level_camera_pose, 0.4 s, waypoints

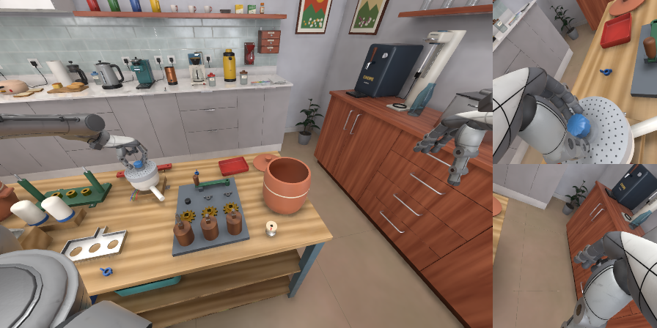R 435 238 312, 0 100 0, 31 0 95, 104, tips 9 -10 133, 25 112 135, 7 113 135, -11 113 131. L -464 442 568, 0 100 -1, -55 -1 -83, 36, tips 14 -25 134, 26 -77 136, 7 -77 135, -11 -43 71. Base. Head 18 38. Camera 611, 0 62 79, 100 0 0
R609560328500600500531500595104t500500500i500500500m500500500r500500500 L384611392500600499445499417036t500500500i500500500m500500500r500500500 B500500500 E500500

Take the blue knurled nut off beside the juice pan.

L384611392499600499404499473036m499500500 B500500499 E498500
